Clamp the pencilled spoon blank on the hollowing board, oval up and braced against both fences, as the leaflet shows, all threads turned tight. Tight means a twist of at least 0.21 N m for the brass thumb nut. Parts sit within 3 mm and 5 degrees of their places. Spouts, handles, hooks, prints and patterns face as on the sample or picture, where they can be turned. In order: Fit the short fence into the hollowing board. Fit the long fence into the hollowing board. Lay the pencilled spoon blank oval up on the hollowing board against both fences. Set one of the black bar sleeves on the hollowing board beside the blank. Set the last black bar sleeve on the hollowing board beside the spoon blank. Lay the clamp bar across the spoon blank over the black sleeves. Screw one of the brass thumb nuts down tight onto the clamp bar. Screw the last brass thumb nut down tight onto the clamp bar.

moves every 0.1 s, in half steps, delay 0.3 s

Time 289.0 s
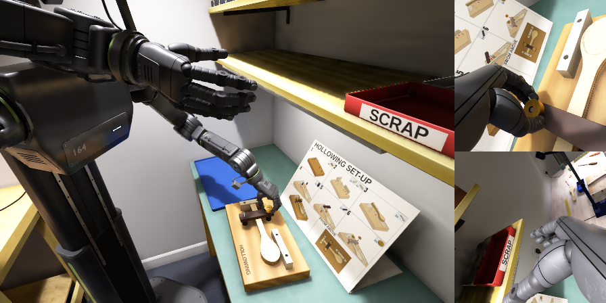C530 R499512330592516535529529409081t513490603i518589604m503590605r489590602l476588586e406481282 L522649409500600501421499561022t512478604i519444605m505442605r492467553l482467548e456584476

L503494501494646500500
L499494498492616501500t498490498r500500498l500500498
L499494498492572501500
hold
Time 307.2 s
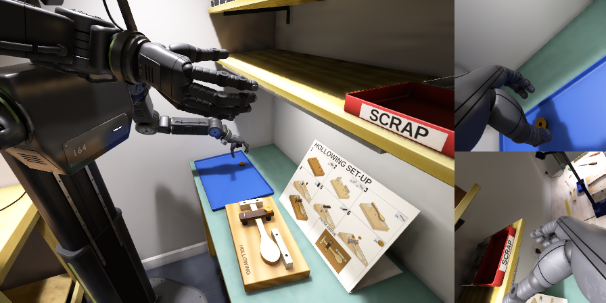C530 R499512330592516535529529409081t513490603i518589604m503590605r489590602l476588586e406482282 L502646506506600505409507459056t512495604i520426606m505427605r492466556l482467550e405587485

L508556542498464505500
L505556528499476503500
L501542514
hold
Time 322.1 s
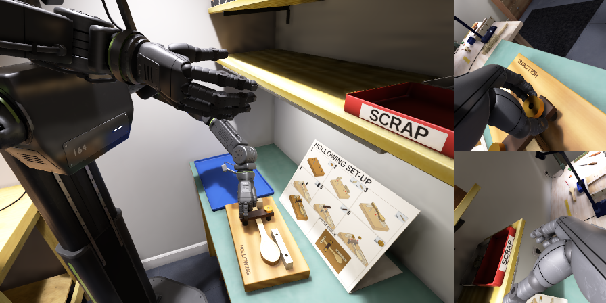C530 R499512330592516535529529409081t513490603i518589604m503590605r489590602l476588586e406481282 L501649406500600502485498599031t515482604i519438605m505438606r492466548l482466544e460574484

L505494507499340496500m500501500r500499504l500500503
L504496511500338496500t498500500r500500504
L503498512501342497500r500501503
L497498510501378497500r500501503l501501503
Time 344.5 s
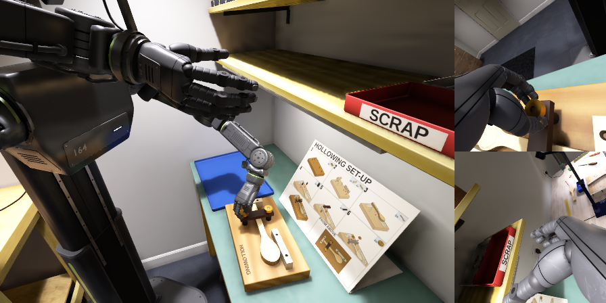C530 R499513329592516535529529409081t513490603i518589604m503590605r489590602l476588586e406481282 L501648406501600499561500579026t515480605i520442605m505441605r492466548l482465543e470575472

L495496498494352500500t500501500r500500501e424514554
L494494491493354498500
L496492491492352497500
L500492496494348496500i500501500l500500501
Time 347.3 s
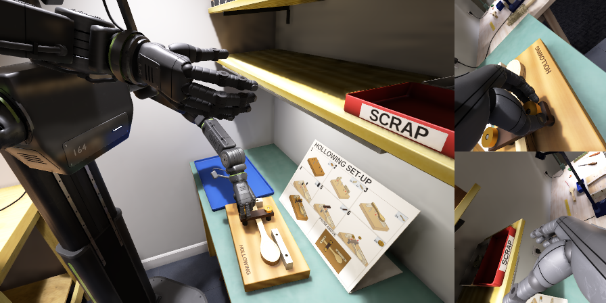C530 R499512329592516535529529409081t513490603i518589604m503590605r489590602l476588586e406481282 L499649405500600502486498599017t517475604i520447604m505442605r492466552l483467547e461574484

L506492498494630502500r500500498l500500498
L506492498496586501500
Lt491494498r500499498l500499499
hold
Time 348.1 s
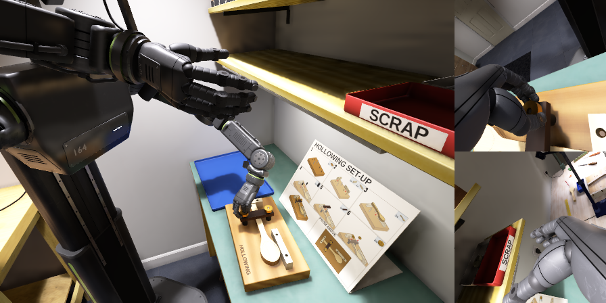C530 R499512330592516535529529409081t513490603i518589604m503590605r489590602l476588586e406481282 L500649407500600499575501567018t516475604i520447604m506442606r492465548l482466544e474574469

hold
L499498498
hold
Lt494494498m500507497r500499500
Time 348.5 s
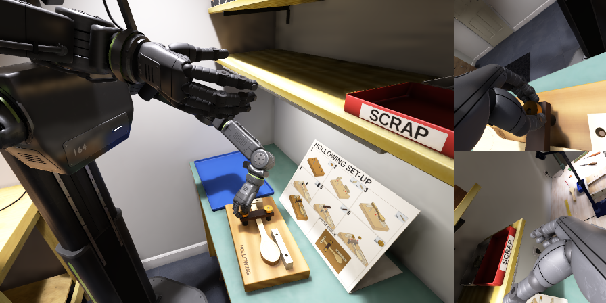C530 R499512330592516535529529409081t513490603i518589604m503590605r489590602l476588586e406481282 L500649407500600499575501566018t515476604i520447604m506442606r492465547l482465543e474574469

L502496495499496498500t498497499m500503499
L505494491499490498500t501500500i500499500m500499500r500501500
L506494489499456498500t500501500r500501500
L505494491499414498500t499502500i500498500m500499500
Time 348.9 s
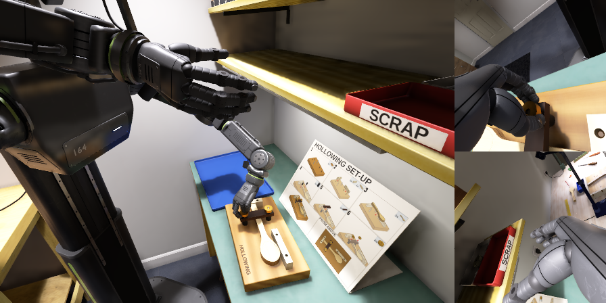C530 R499512330592516535529529409081t513490603i518589604m503590605r489590602l476588586e406481282 L500649407500600499575501567018t514476604i520448604m506442605r491464547l482465543e474574469

L502496495499378498500t498502500i500498500m500498500
L504496499497358499500t498502500i499498500m500497500
L500498500496350501500t499502500i499499500
L497494497494352500500e418522554
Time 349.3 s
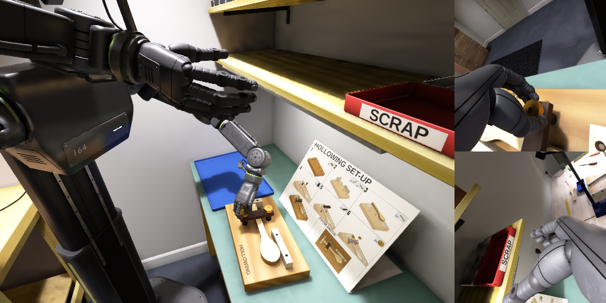C530 R499512329592516535529529409081t513490603i518589604m503590605r489590602l476588586e406481282 L500649406501600500554500584024t516479604i520444605m506440606r491465547l482465543e472574472

L495492493493352498500
L497492493493350498500i499503499e362598494
L503492497494346496500
L506494504496342495500i500499500m500501500r500500501l500501502
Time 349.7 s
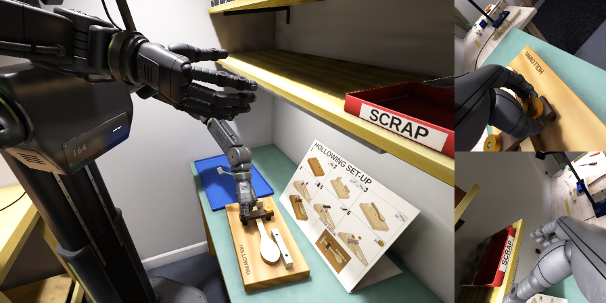C530 R499512329592516535529529409081t513490603i518589604m503590605r489590602l476588586e406481282 L500649406499600501470498595029t514481604i520441605m506437606r491465547l482465543e458576485

L506496510500340496500t499501501i501497501r500501505l500501503
L503496512501340497500t499501500m499501499r500501504
L497498510502370499500t499501500
L496498506502416499500i500498500r500500502l500500501
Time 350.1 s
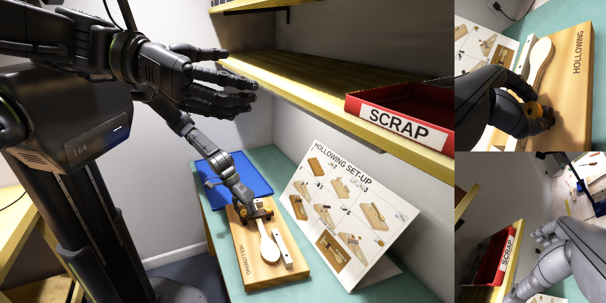C530 R499512330592516535529529409081t513490603i518589604m503590605r489590602l476588586e406481282 L500649404500600499415500553028t514481604i519443604m506438606r492465548l482465544e441589480

Ll500500501
L496500501l500500501
L496500501502494499500r500500502l500500501
Ll500500501
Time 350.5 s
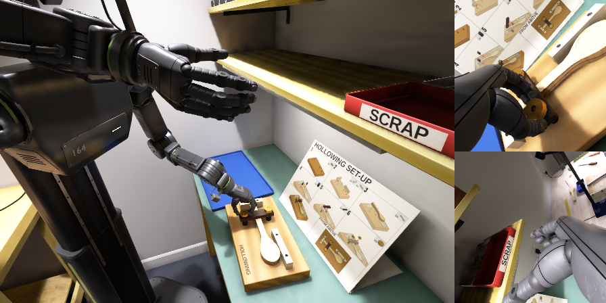C530 R499512329592516535529529409081t513490603i518589604m503590605r489590602l476588586e406481282 L501648405501600499400500490030t513482604i520440605m505439605r492466552l481466546e424602460

Lr500500502l500500501
Lr500500502l501501503
L500498500500504500500t499496500i500504500m500504500
L500498500500510500500e511494517
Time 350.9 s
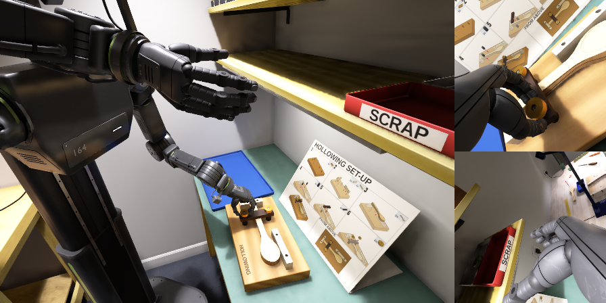C530 R499512330592516535529529409081t513490603i518589604m503590605r489590602l476588586e406481282 L500648406501600500401501486031t513482604i520439605m505439605r492466554l481466547e423603457

L501498502500540500500i500504500m500504500e525482552
L499500503500582500500t500497500i500498500m500499500
L499500503500620500500t500498500i500501500m500501500
L498498501499642498500t501494499i500503500m500503499r500500499l500500499e617400639
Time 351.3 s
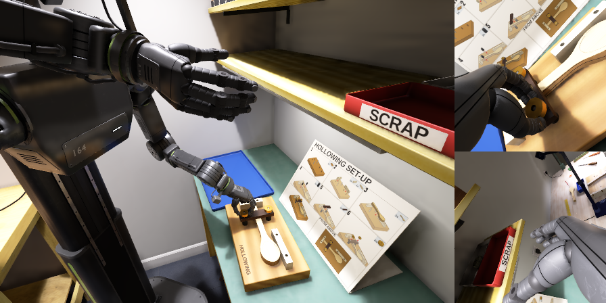C530 R499512329592516535529529409081t513490603i518589604m503590605r489590602l476588586e406481282 L501648406501600500401501489026t512479604i520441605m505441605r492466555l482467550e423603458

L499498503499650498500t500489497i499506499m500506498r500500497l500500498
L500498504500652500500l501500498
L502498510500650500500t499488497i499504499m500506498l501500498
L508496514500644500500m500505499r500500498l501500498
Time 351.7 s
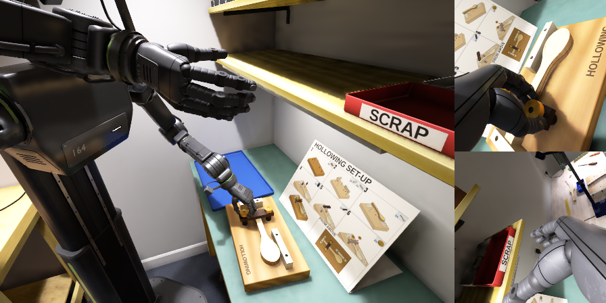C530 R499512330592516535529529409081t513490603i518589604m503590605r489590602l476588586e406481282 L500649404501600500419501559023t514479604i520444605m505442605r492466554l482467549e439590479

L511496513497642499500r500500498
L511494506496646500500t496491498r500500498l500500498
L507492502496652500500t495492498i500504499m500507498r500500498l500500498
L504492499494656500500t494493498r500500498e571506407
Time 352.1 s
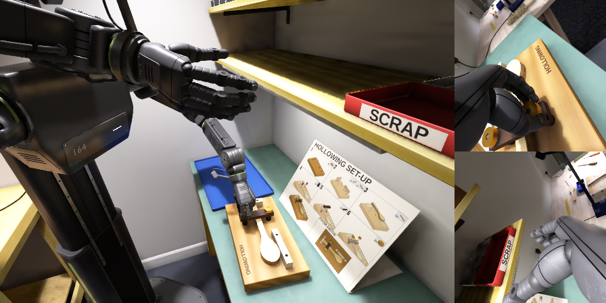C530 R499512330592516535529529409081t513490603i518589604m503590605r489590602l476588586e407481282 L499649405500600502477499597019t516476604i519446604m505442605r492466552l483467547e457576485

L503492497494630502500r500500498l500500498e562502413
L505492496496586501500
hold
Lt493492498r500499499l500499499
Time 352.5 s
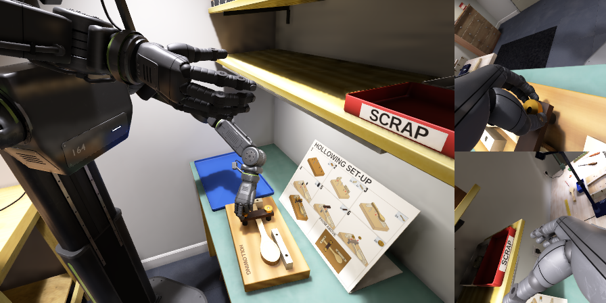C530 R499512330592516535529529409081t513490603i518589604m503590605r489590602l476588586e406481282 L500649406502600500554499584020t516476604i520445605m505442605r492466550l482467545e469574476

hold
hold
hold
L499500498500500500500m500506498r500499499l500499500
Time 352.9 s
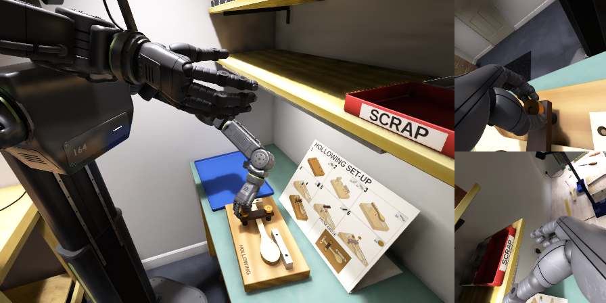C530 R499512330592516535529529409081t513490603i518589604m503590605r489590602l476588586e406481282 L500649406501600499574500567020t515477604i520445605m505442605r492466548l482466543e474574469

hold
hold
L499498498
Li499503499r499499500
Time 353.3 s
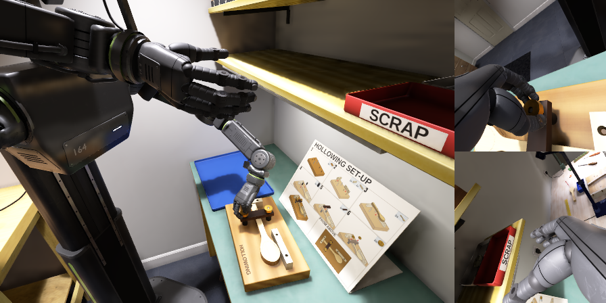C530 R499512330592516535529529409081t513490603i518589604m503590605r489590602l476588586e406481282 L500649406500600499575500567021t514477604i520445605m505442605r492465548l482465543e474574468

L500496496500496500500t498496499i500501500m500503499
L502494493500490500500t501500500i500499500m500499500r500501500
L502494493500458500500t500501500i500499500r501501500
L500496494500416500500t500502500i500498500m500498500
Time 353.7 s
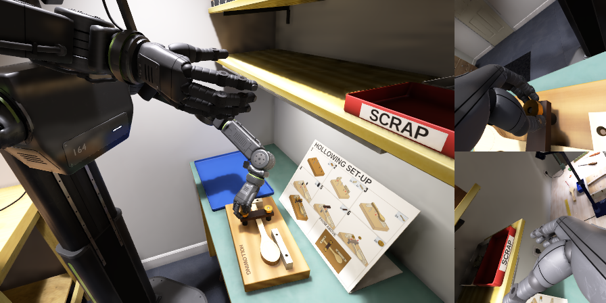C530 R499512330592516535529529409081t513490603i518589604m503590605r489590602l476588586e406481282 L500649406500600499575500567021t513477604i520445605m506442605r492464547l482465543e474574469

L499498496499378498500t499502500i500498500m500498500
L498498501497358499500t499502500i500498500m500497500
L496496501497352499500t500502500i500498500m500499500
L495496498494354500500e418522554
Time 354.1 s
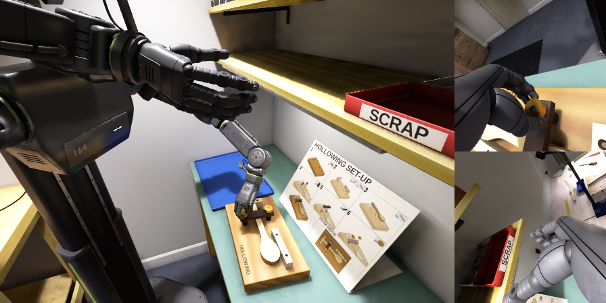C530 R499513329592516535529529409081t513490603i518589604m503590605r489590602l476588586e406481282 L501649406501600500554500584026t514480605i520442605m506440605r492465547l482465543e472573472

L493494494493354498500
L497494493493352498500
L501494497494346496500r499500502l500501502e348618459
L506494504498342494500t499501500r499501503l500501503
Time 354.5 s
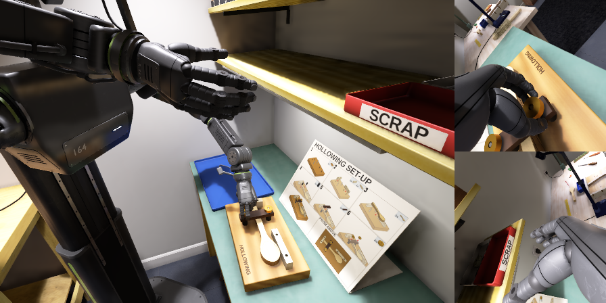C530 R499512330592516535529529409081t513490603i518589604m503590605r489590602l476588586e406481282 L500649406500600501470499595030t514482605i520440605m506438605r492465547l482465543e459575485

L504496511500340496500i500499500l500502505
L503496514501340497500r500501505
L498498512502368499500l500500502
L495500509502414499500l501500501
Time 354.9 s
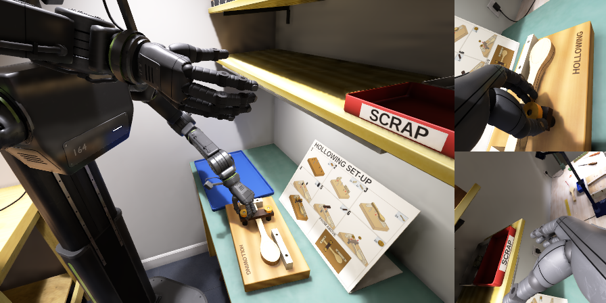C530 R499512330592516535529529409081t513490603i518589604m503590605r489590602l476588586e406481282 L500648404500600499415500553030t514482605i520440605m506439605r492466550l482466545e442588480

L495500504r500500502l501500501
hold
Ll500500501
Lr500500501l500500501
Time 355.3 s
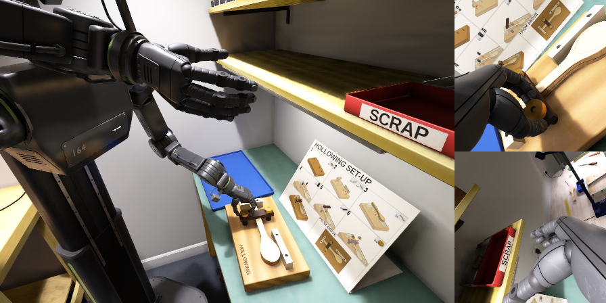C530 R499512329592516535529529409081t513490603i518589604m503590605r489590602l476588586e406481282 L501648405501600498400501490031t513483605i520439605m506439605r492466554l482467548e425602461

hold
hold
L498500501500506500500t500496500i499503500m500504500
L498500501500518500500t500495500i499505500m500505500
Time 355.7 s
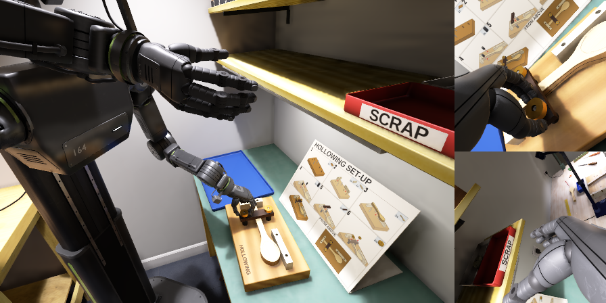C530 R499512329592516535529529409081t513490603i518589604m503590605r489590602l476588586e406481282 L501648406501600499401501486031t513483605i520439605m506439605r492467555l482467550e424603458

L499500503502558499500t500495500m500505500e534472570
L499500503502598499500t499495500i500499500m500501500
L499498503500630500500t500498499i500501500m500502499
L498498501500646500500t499493498i500503499m500504498r500500499l500500499
L499498503498652501500t500489497i500506499m499507498r500500497l500500498
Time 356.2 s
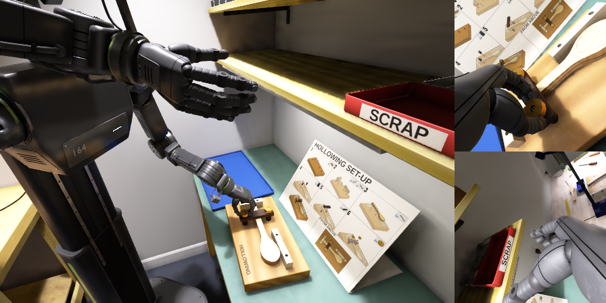C530 R499513329592516535529529409081t513490603i518589604m503590605r489590602l476588586e406481282 L501648405501600500400501503024t513479605i520442605m506442606r492467555l482467550e428600466

L500498504498652501500t500488497l501500498
L502496510498646501500l501500498
L507494512499638498500t500488497r500500498l501499498
L511494511497638499500t497490497r500500498
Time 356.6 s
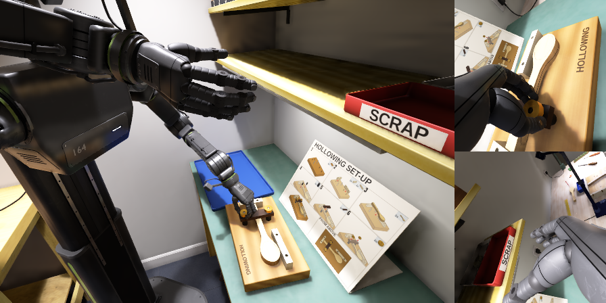C530 R499512330592516535529529409081t513490603i518589604m503590605r489590602l476588586e406481282 L500649404501600501424500565023t513479604i520444605m505442605r492467554l482467549e442588481

L510494504496644500500i499501500m500507498r500500498l500500498
L508492499494652500500t493493498i499503499m500508497r500500498l500500498e573500417
L506492498494652500500t492494498m500509497r500500498e574500404
L505492496494618500500e561496420
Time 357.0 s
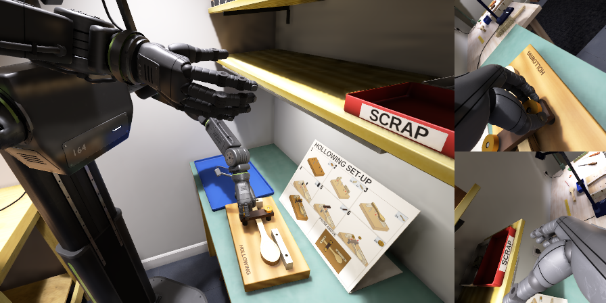C530 R499512329592516535529529409081t513490603i518589604m503590605r489590602l476588586e406481282 L500649406501600502492498600018t518475604i520446605m505442606r492467552l483466546e462573483

L504492494496572501500t492493498r500499498l500499498e539498446
hold
Lt491492498i500502500m500507498
hold
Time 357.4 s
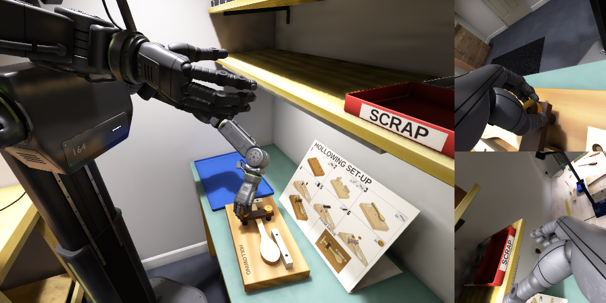C530 R499513330592516535529529409081t513490603i518589604m503590605r489590602l476588586e407481282 L500649406501600499568500573019t517476604i520446604m505442605r492467549l482466545e474573470

Lr499499499
L499500498500500500500
hold
hold
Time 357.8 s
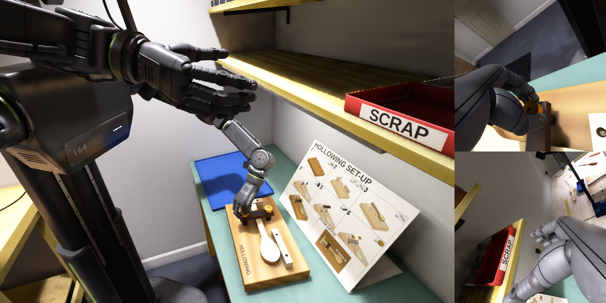C530 R499512330592516535529529409081t513490603i518589604m503590605r489590602l476588586e406481282 L500649407500600499575501567019t516476604i520447605m505442606r492466548l482465543e475573469

hold
Li500500499r500499500
L502496493499496498500t497496499m500503499
L504494490499484498500t501500500i500500501m500499500r500501500
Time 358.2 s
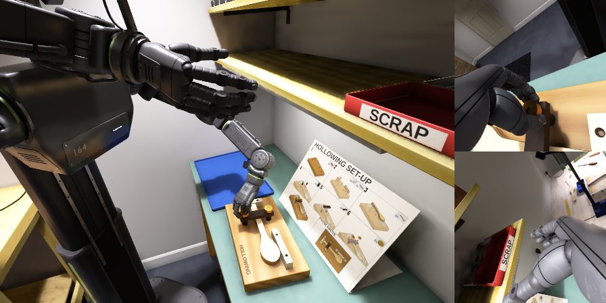C530 R499512330592516535529529409081t513490603i518589604m503590605r489590602l476588586e406481282 L500649407500600499574501567019t514476604i520447605m506442606r491465547l482465543e474573469

L504494490499444498500t500501500i500499501r500501500
L503494492500402500500t499502500i500498501m500499500
L502496495500370500500t498502500m500498500
L500498500500356500500t498503500i499498499m500497500
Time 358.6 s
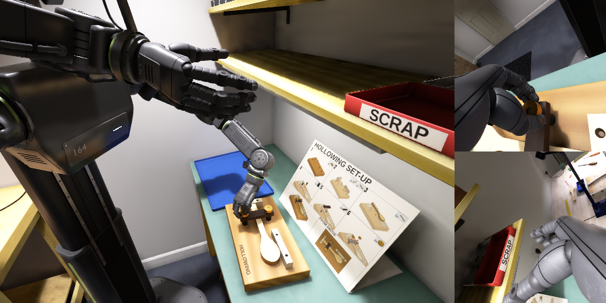C530 R499512330592516535529529409081t513490603i518589604m503590605r489590602l476588586e406481282 L500649406500600499571501570021t516477605i520446605m506441606r491465547l482465543e474573470

L496496500496354500500t499503500i499498499e441494568
L494494496493356498500e417528550
L495492493491358499500
L500492494493354498500e365600491
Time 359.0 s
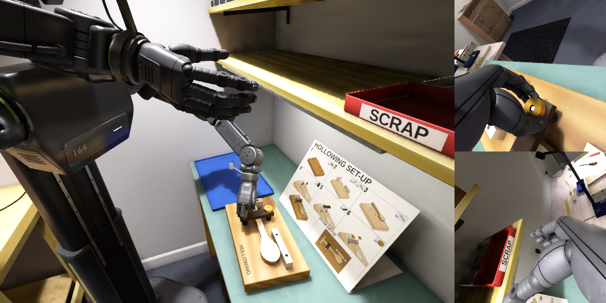C530 R499513329592516535529529409081t513490603i518589604m503590605r489590602l476588586e406481282 L501649406501600502522498598027t515480605i520442606m506439606r491465547l482465543e468572479

L502494499497348497500i500499500r500500501l500500501e350620454
L504496505499342496500t499500500l501502502
L504496511500338496500m500501500r500501505l500501504
L501498513501342497500i500499501l500501503e382602353
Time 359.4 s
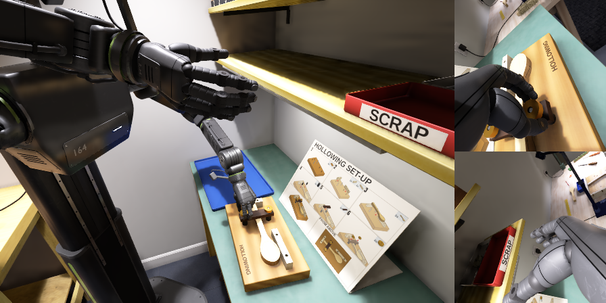C530 R499512330592516535529529409081t513490603i518589604m503590605r489590602l476588586e406481282 L500649405499600500449500586030t514482605i519441605m506437606r491465547l482465543e453579485

L497498510502376499500t499500500e420570375
L495500504502424499500m500501499r500500502l500500501
L494500502r500500502l500500501
hold
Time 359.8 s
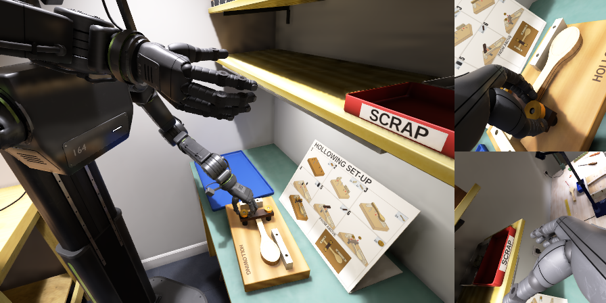C530 R499512330592516535529529409081t513490603i518589604m503590605r489590602l476588586e406481282 L501648405501600499402501520031t513482605i520440605m506438606r492466551l482467546e431597470

Lr500500502l501500501
Ll501500501
Ll500500501
Ll500500501
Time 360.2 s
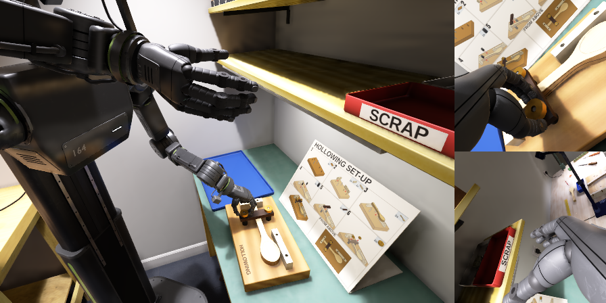C530 R499513329592516535529529409081t513490603i518589604m503590605r489590602l476588586e406481282 L501648405501600499401501487031t513482605i520439606m506439605r492467554l481467548e426602460

L500500500500502500500t500495500i500506500m500504500l500500502
L500500500500508500500m500505500
L500500500500526500500t500495500i500507500
L498500501500562500500t500499500i500503499m499500500
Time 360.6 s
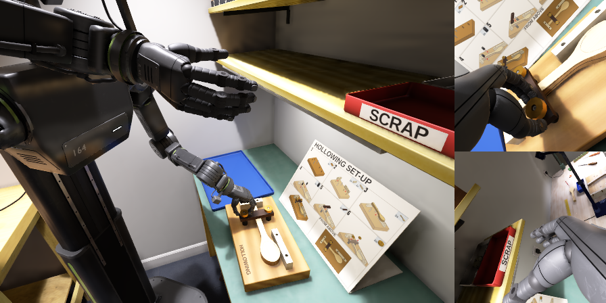C530 R499512329592516535529529409081t513490603i518589604m503590605r489590602l476588586e406481282 L500648406501600500401501487030t513482605i520439606m506439605r492466555l482467549e426602460

L496500501500596500500t500494498i500505498m500502499l501500499
L497500503500618500500t500489497i499506498m500504498r500500498l500500498
L499498503500630500500t500487496i499506498m500505498l501500498
L499498503500632500500r500500497l501500498
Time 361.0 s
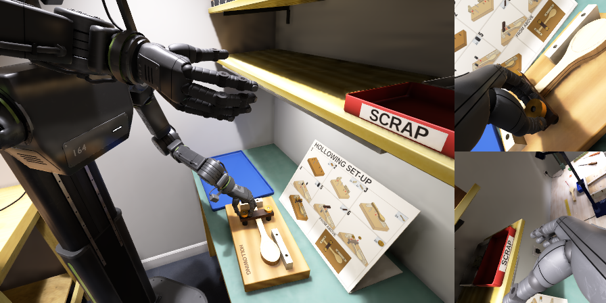C530 R499513329592516535529529409081t513490603i518589604m503590605r489590602l476588586e406481282 L501649405501600500401501513024t513479605i520443606m505442605r492467555l482467550e430599468

L499498503498634501500m500505499l501500498
L502496506498632501500r500500498
L506496509498630501500r500500498l500500498
L507496508499628498500i500503500r500500498l500500498
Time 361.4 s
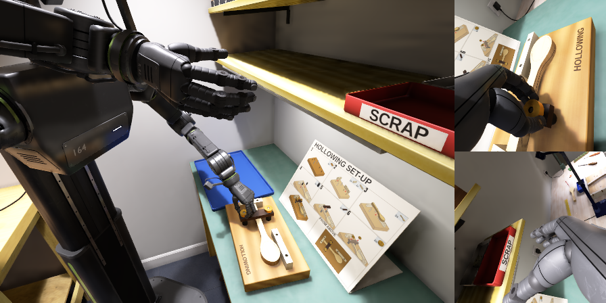C530 R499512330592516535529529409081t513490603i518589604m503590605r489590602l476588586e406481282 L500649405501600501427500569021t513478604i520445605m505443605r492467553l483467548e442588480

L506494504497630499500
L503494501496634500500r500500498l500500498
L502494499494622500500t497490498i499506499m500506498
L501494497494584500500
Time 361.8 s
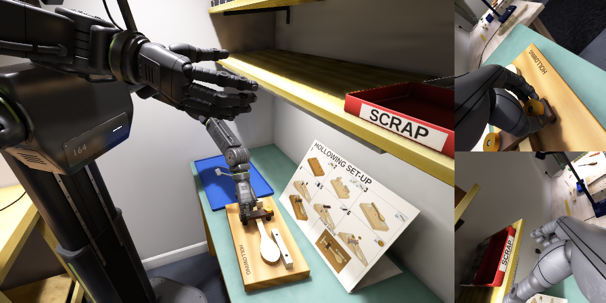C530 R499512329592516535529529409081t513490603i518589604m503590605r489590602l476588586e406481282 L500649406501600502498498600021t515477604i520444605m505442605r492467550l482467545e464572483

hold
Lt496490497i499506498r500499499l500499499
hold
hold
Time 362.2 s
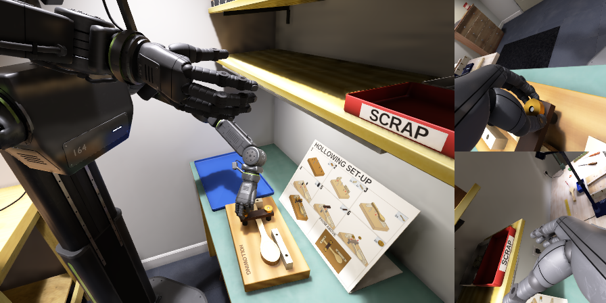C530 R499513330592516535529529409081t513490603i518589604m503590605r489590602l476588586e406481282 L500649406501600499546501589021t515477604i520444606m506442605r492467549l482467544e469574476

L500496496500502500500
Li499505499r500499499l500499499
hold
L497498499500500500500
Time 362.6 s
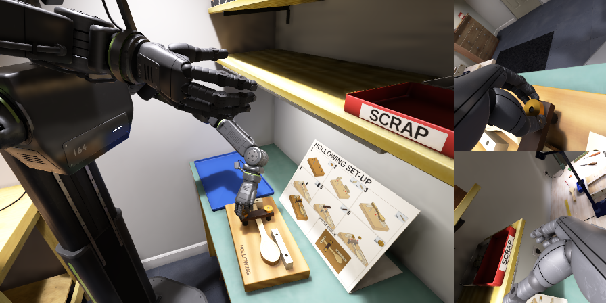C530 R499512330592516535529529409081t513490603i518589604m503590605r489590602l476588586e406481282 L500649406501600498550501586021t515477604i520445605m506442605r492466548l482466543e470574475

hold
Lr499499500
L499498498
L497498499
hold
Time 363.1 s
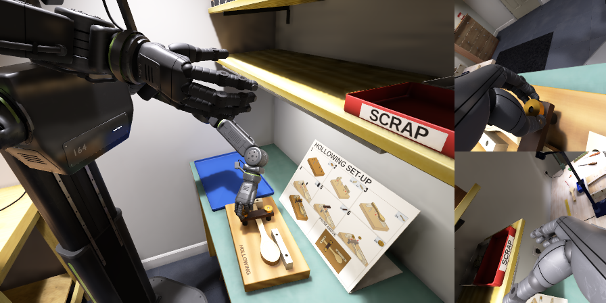C530 R499512329592516535529529409081t513490603i518589604m503590605r489590602l476588586e406481282 L500649406501600499551501586021t514477604i520445605m506442605r492465547l482465542e470574475

hold
hold
L501496497500494500500t498492498i499504499m500505498
L502496495500484500500t499497499i500501499m500502499
L502496495500450500500t500501500i500499500m500499500
